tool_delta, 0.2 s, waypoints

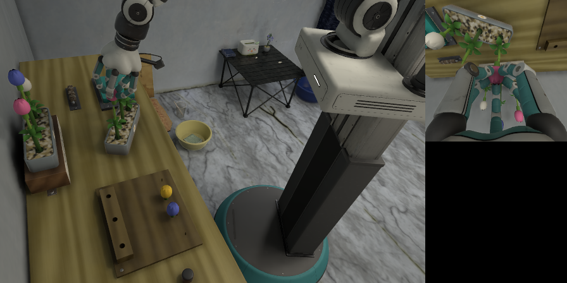R -222 490 686, -33 94 -2, -58 -22 -78, 23, tips 0 -20 146, 19 -7 146, 12 15 146, -12 16 147, -19 -6 146. Camera 718, 9 69 72, 99 -12 0

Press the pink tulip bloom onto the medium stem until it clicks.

R503499505500500500485t500512494i487504493m490488492r509484490l515505492
